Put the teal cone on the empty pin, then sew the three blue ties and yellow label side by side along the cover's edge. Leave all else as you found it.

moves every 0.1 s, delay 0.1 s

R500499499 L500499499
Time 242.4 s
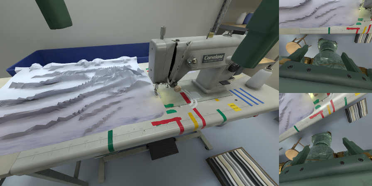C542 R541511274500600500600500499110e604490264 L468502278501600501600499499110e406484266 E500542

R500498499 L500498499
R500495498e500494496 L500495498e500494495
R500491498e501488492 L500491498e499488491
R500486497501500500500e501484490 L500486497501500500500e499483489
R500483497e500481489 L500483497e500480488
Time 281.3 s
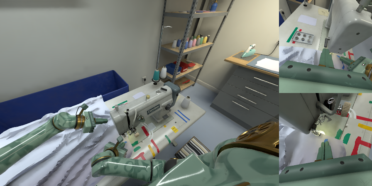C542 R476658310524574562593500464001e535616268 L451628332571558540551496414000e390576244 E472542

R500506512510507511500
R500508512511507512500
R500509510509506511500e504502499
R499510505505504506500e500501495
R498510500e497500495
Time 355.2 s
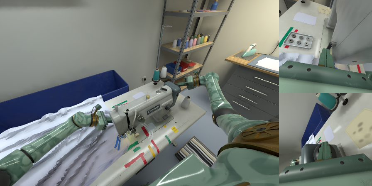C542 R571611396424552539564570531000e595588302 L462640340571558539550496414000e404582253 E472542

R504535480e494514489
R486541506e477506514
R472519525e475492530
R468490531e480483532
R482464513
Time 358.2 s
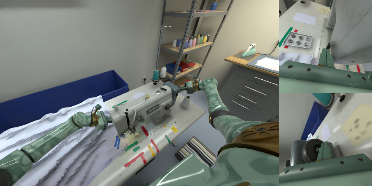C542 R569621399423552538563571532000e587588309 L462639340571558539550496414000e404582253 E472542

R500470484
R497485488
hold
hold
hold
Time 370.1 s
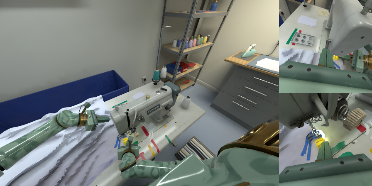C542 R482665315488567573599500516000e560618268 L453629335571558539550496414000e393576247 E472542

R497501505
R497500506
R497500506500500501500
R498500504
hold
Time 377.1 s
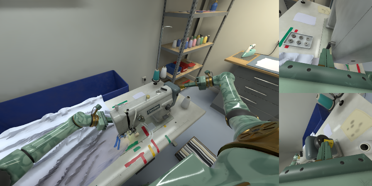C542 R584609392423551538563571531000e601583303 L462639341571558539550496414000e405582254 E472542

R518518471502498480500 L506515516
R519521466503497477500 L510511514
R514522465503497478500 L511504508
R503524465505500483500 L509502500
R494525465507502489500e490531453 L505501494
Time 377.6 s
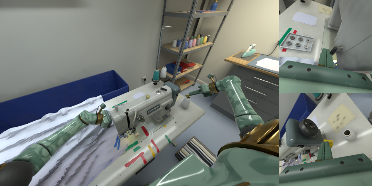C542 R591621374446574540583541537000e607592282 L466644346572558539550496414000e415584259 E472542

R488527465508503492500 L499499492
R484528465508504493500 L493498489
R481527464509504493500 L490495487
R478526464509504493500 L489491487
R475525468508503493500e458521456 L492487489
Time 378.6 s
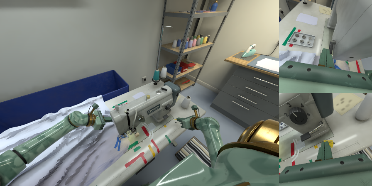C542 R565648344470572563593506537000e573614240 L459636340570559540551497414000e402580253 E472542

R477513490502500495500e481499485 L490485491
R492504497 L482477479
L486482482
hold
hold
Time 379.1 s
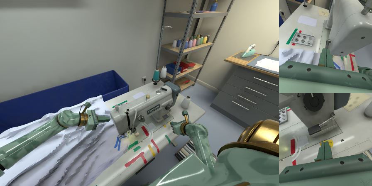C542 R556652341474572564593500537000e562614234 L453629335571558539551496414000e393576248 E472542

R501500500
hold
hold
hold
hold
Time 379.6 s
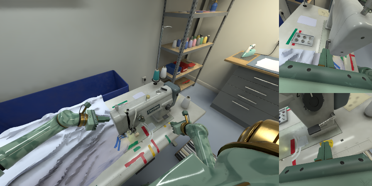C542 R556652341474572564593500537000e562614234 L453628335571558539550496414000e393576248 E472542

hold
hold
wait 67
R502501499494514513500e503500501
R503501499488528526500e504500502
R503501499486533531500e504500503
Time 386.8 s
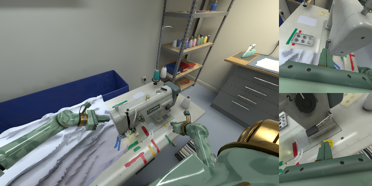C542 R557652341474573564596515523000e563614234 L453628335571558539550496414000e393576248 E472542

R503501499485533532500e501501504
R503501499485533532500e501501504
R503501499485533531500e501501503
R503502499485534531500e498501503
R502502499485534531500e500500502
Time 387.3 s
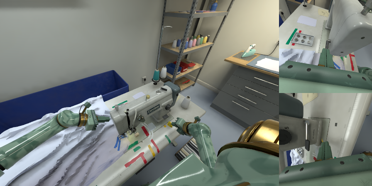C542 R558653341469573561558565451000e563614236 L453628335571558539550496414000e393576248 E472542

R502503499485534530500e497501502
R502504499485535530500e496501501
R502504500485535530500e500500500
R502504500485535529500e503499500
R502505499484535529500e500500500
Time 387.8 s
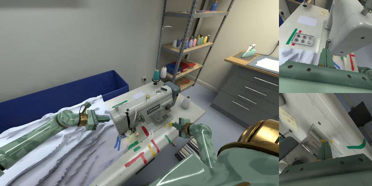C542 R559656340468573561477556420000e563615236 L453629335571558539550496414000e393576248 E472542

R502505499484536530500e499500500
R502505499484536530500e501500500
R504507499485533527500e502500499
R507510497491521517500e503499498
R511512495497509507500
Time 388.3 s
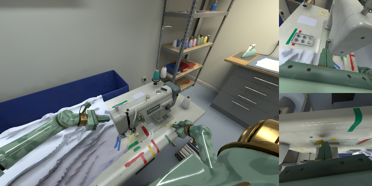C542 R561659340468573560420513442000e563615236 L453628335571558539550496414000e393576248 E472542

R514514493
R514514493
R509509495
R503503498
hold
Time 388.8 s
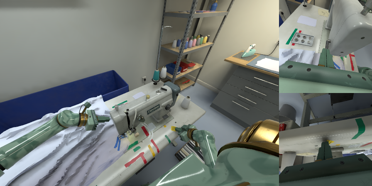C542 R566665337468573561417510445000e566614235 L453629335571558539550496414000e393576248 E472542

hold
hold
Re514497498
Re528492496
R500499500e534490497
R500499500500502500500e527491498
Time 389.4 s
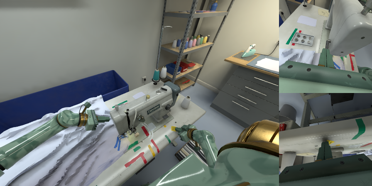C542 R566665337469573560417510445000e572612234 L453629335571558539550496414000e393576248 E472542

R499500500501508498500e499498495
R499499500501513497500
R499499501501516496500e463507492 L499500499
R500500500501516496524e467505493
R499499500501509497500
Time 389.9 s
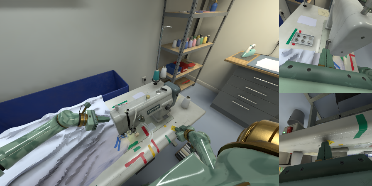C542 R566665338487573567408515465009e566612230 L453629335571558539550496414000e393576247 E472542

R500499500501503499500
hold
hold
hold
R501493494e507496493
R501488489e509493488
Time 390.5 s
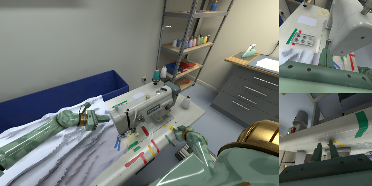C542 R566665338490573568407517468024e564612230 L453629335571558539550496414000e393576247 E472542

R501491491
hold
R500500500
hold
R498498499500498500500 L502500496499500499500
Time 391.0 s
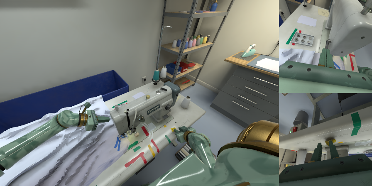C542 R566662335490573568407517468024e566610226 L453629335571558539550496414000e393576247 E472542

R485490494499491501500e502498496 L508502480494498493500
R471483489499483502500e509496494 L515503463489497486500
R465486486499478502500e520493495 L517502455487496482500
R465494485500477502500 L517499454486496482500
R466499485500477502500 L517495454486497482500
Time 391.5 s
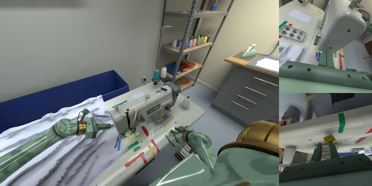C542 R556657331474573563416514448024e571609224 L459630322579550535552476418000e390580239 E472542

R467501485499477501500 L516493454485498483500
R468501485499477501500 L514491455485498484500
R471502485499478501500 L513487454486498484500
R483508487499485500500 L513484455486499484500
R496513489500493500500 L512483456485499485500
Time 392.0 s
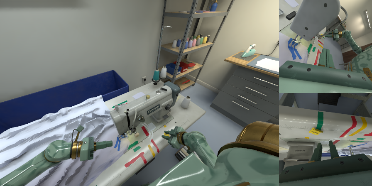C542 R539657323450573546444512418024e583606228 L466626297590532529543440433000e384585221 E472542

R504516490 L511481456485499485500
R507517490 L511478456486500486500
R505511494 L510476458486501487500
L509477462486501488500
L505486478492501492500
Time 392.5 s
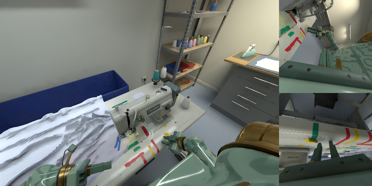C542 R539665318447573543449512415024e585604227 L472615273596515524525415454000e380583204 E472542

L502495492
hold
hold
hold
R505486505513485502500e527490509 L496509515505500505500
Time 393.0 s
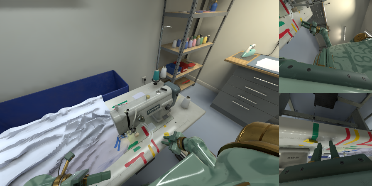C542 R539665318447573543449512415024e585604227 L474612267597510522518410460000e380582200 E472542

R511473510526470504500e547481519 L493519531511500510500
R515468513531465505500e541482524 L492522540514500512500
R516465513534463506503e525491525 L491522543515500513500
R515465510535462506500e513499528 L489520542514500514500
R514467508536462506500e510503534 L488518543514500514500
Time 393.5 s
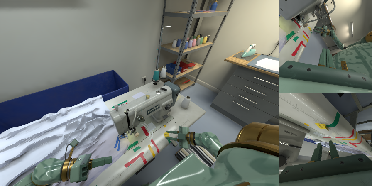C542 R545652322422551537491548413027e601598236 L470620283595521525532424444000e382585211 E472542

R513482503536465495500e507502527 L488516545515501515500
R510500498536471481500e502501511 L488514546515502516500
R507510494536474474500e497501498 L486511545515502517500
R506513493536476473500 L485508544514502517500
R506515493537477472500 L484505545514502517500
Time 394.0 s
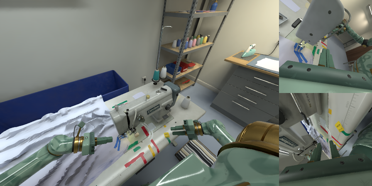C542 R551646323416552515546583470027e603599244 L464628307587539530547453425000e387584229 E472542

R507515495537477472500 L483502546514503518500
R507514495537477472500e479508475 L482499546514503518500
R507513496536477472500e473509471 L482496544514503518500
R507512496536477472500e470506469 L487496528509502512500
R507511497536477472500e469502468 L494497511
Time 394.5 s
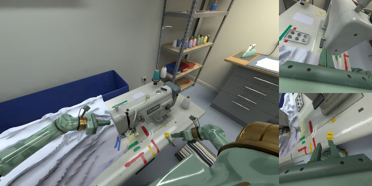C542 R555654320444576532577535553027e590603229 L454628334573557538550494414000e393576247 E472542

R504507497524485481500 L499500501501500501500
R501502499509494493500
R501501500 L501500500
R501501500500500500500
hold
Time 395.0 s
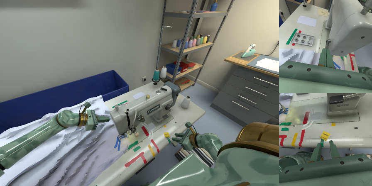C542 R556657319454577544569500572027e585603223 L453629335571558539550496413000e393576247 E472542

hold
hold
R498500502501491502497
R496501504501481503500
R496502505501476504500e529497531
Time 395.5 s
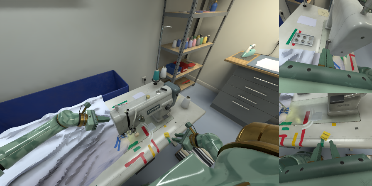C542 R556658320449576541563500578024e591602228 L453629335572558539550496414000e393576248 E472542

R496502504501476504497
R496502504501476504500
R497502503501476503500
R497502503502477503500
R497502503501477504497
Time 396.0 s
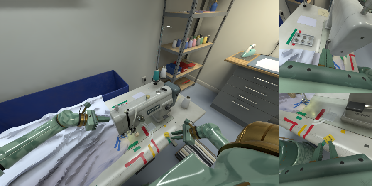C542 R554659322432571517526502596021e601601243 L453629335571558539550496414000e393576248 E472542

R497502503501476504500
R498501503501478503500
R500501502501487502500
R501500500
hold
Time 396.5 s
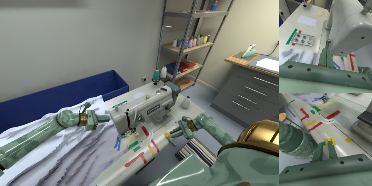C542 R553660323426567491488500599018e604600260 L453629335571558539550496414000e393576247 E472542

hold
R495507499e493506499
R490513498e488510500
R489513498e489509500
R491509498e492506501
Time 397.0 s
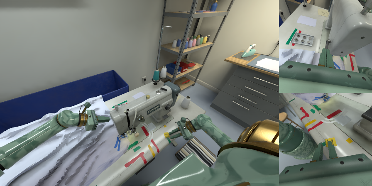C542 R551663323426567491488500599018e602602260 L453629335571558539550496414000e393576248 E472542

R495505499e496503500
Re498502501
hold
R500499499500499500497
hold
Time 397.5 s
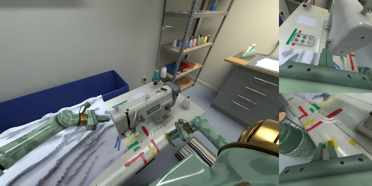C542 R548666322426567491488500599018e599604260 L453628335572558539550496414000e393576248 E472542

R500500500500500500497
hold
R500500500500500500497
hold
R500499500500500500497
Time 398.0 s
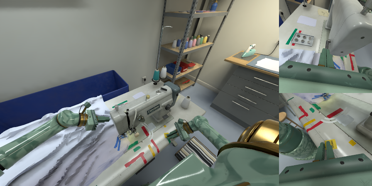C542 R548666322426567491488500599008e599603260 L453628335572558539550496414000e393576248 E472542

hold
hold
R500500499
hold
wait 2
R495480502
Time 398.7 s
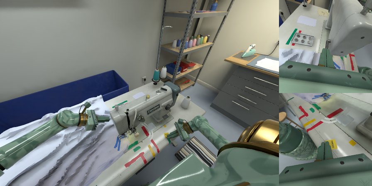C542 R548666322426567491488500599001e599603260 L453628335572558539550496414000e393576248 E472542

R489463504500501498500
R479468503498506491500
R470481502496511485500e503497504
R465488502495514483500e496503510
R465491502496515483500e492505518
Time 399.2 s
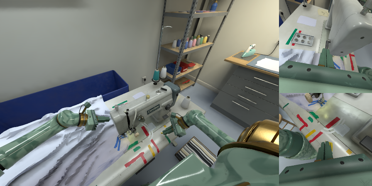C542 R536653324440580497502506600001e603601262 L453629335572558539550496414000e393576248 E472542

R466492500496515482500e487508523
R468492498496515483500e480510525
R470494495497518487500e476513516
R473495491499520491500e475516503
R475497487500522495500e474517489
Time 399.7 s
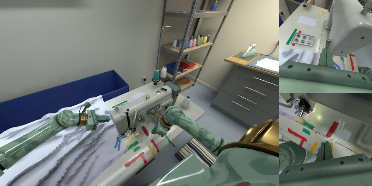C542 R520649323463593506531507595001e595605271 L453629335572558539550496414000e393576247 E472542

R477498484502523499500e474517477
R479500482503524500500e473516468
R481500481503524500500
R481500480503524500500
R481501480503524500500
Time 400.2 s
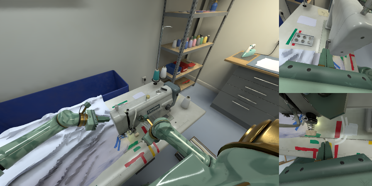C542 R508649314472593524569502573001e581614259 L453628335572558539550496414000e393576248 E472542

R481501480503524499500
R481501482504523499500
R479502487506521501500
R475505494508516503500
R470510505513508506500e496502508
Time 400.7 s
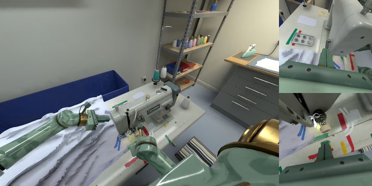C542 R497650305485590541592498538001e563616241 L453628335572558539550496414000e393576248 E472542

R464513515519501509500e507504524
R462515520522497510500e506504530
R464514520521496509500
R477509512513496506500
hold
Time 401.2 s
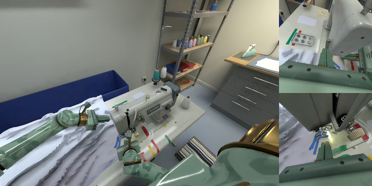C542 R477657313473568568593500537001e561618252 L453629335571558539550496414000e393576248 E472542

hold
R501500501
hold
R499500500
R494503498
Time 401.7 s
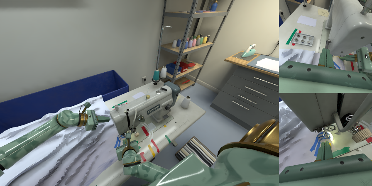C542 R477657314472567569592500538001e561618253 L453629335572558539550496414000e393576248 E472542

R489507496
R489511496
R490512496
R493512497
R496511498
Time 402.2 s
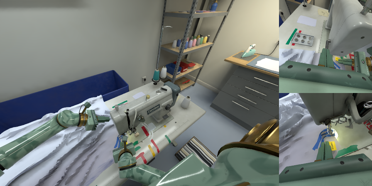C542 R472662312472567569592500538001e557618252 L453629335572558539550496414000e393576248 E472542

R498507499
hold
hold
hold
R502500504501499500500
R503500508502497501500
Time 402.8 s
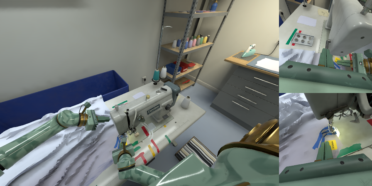C542 R471665312471567569592500538001e555618253 L453628335572558539550496414000e393576248 E472542

R504499509502495501500
R504499508502495501500
R502499505
hold
hold
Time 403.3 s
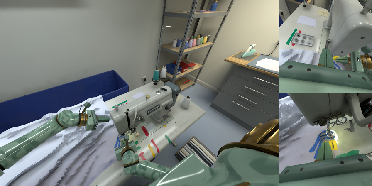C542 R473665316466564569590500544001e560618257 L453629335571558539550496414000e393576248 E472542

R500500500
hold
R501502500
R500503501
R499502504e499500507
R497501507
